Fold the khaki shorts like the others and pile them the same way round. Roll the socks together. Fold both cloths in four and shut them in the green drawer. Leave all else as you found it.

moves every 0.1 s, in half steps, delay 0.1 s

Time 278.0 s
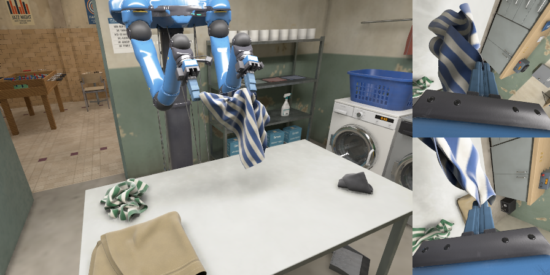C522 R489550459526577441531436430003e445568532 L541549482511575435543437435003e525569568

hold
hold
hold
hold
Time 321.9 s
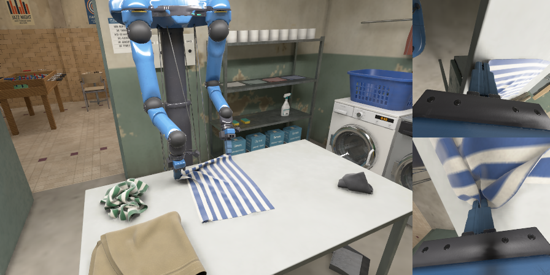C522 R458654498489596525539527412002e427580552 L525651552504585447545451425002e504573656

hold
R509502495489500494500
R516504493481500491510
R509502497483500493507
R502500500487500494517
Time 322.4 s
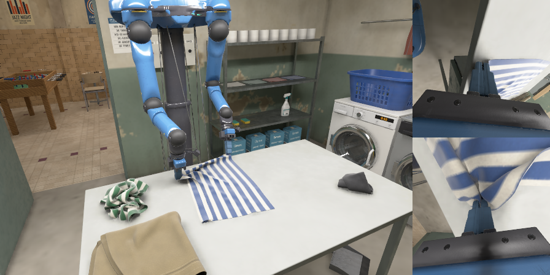C522 R460654497492598518540520410002e426581555 L525651552504585447545451425002e504573656

R500500502491500494500
R497498506492500497526
R497492506491500496500
R496486509491500496514
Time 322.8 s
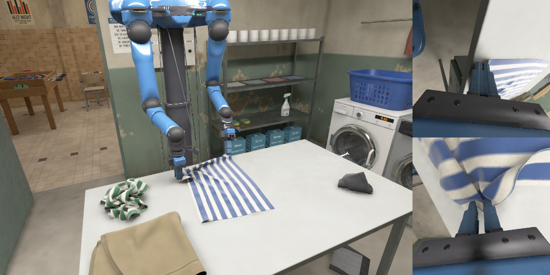C522 R460654498496599510540511409023e423582560 L525651552504585447545451425002e504573656

R496480511492500497500
R494478511492500497506
R493478515494500497500
R493480517494500497505
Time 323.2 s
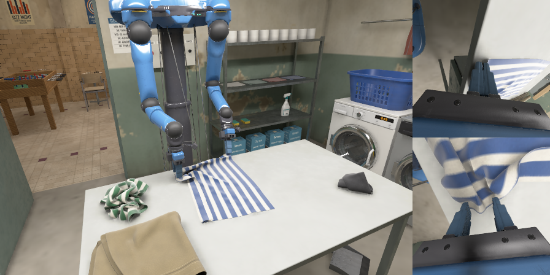C522 R459650500498600504541504409043e419583566 L525651552504585447545451425002e504573656

R493484517
R493486515496500499500
R497492508
hold
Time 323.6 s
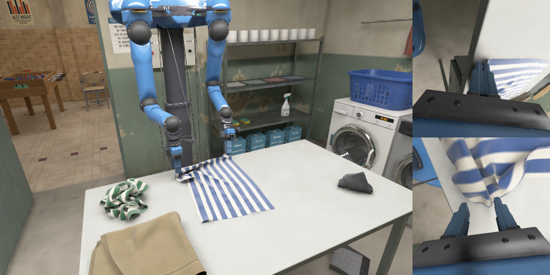C522 R457646504500600500541500409048e416583572 L525651552504585447545451425002e504573656

R500498500
hold
R500502500500498500500
R497510506500486500500
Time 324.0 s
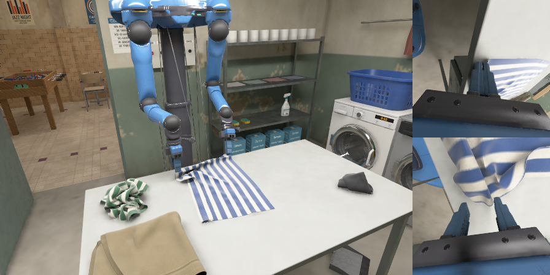C522 R457646504500600500541500409048e416583572 L525651552504585447545451425002e504573656

R494516511500474500497
R493520515500468500500
R494524513500468500500
R496526511500474500500
